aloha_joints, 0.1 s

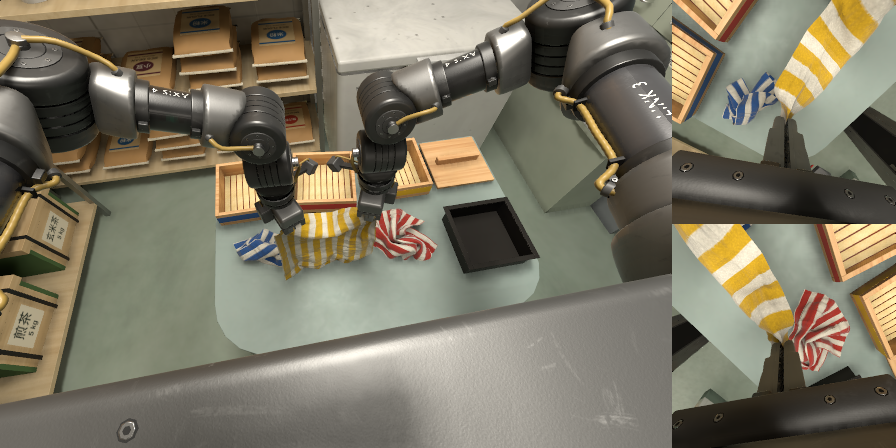R joints 89 19 -116 107 -65 -8 109, 457 -151 211, 0 -1 -100, 92 -39 1, 3. L joints 89 2 -115 96 -66 -3 116, 458 35 211, 0 0 -100, -92 -39 0, 3. Torso joints 930. Camera 115 -12 809, 48 -9 -87, -18 -98 0
[1.550, 0.038, -1.999, 1.668, -1.146, -0.059, 2.024, 0.02, 1.562, 0.337, -2.029, 1.871, -1.136, -0.144, 1.902, 0.03, 0.930]

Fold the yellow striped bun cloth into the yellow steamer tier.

[1.520, 0.034, -2.010, 1.676, -1.137, -0.093, 2.034, 0.00, 1.530, 0.334, -2.038, 1.878, -1.125, -0.182, 1.909, 0.00, 0.930]
